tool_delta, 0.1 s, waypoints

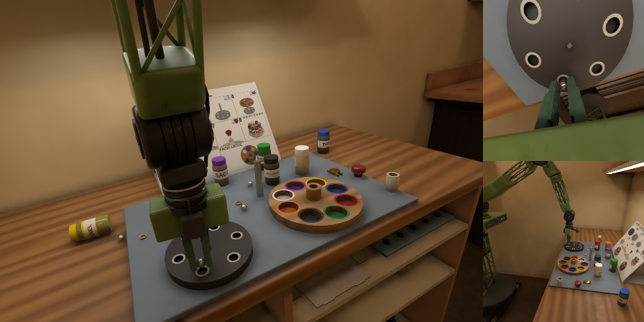R -105 332 338, 0 100 -1, 95 1 31, 15. Base. Camera 372, -4 39 92, 99 11 0

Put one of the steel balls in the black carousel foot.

R499501510499500499497
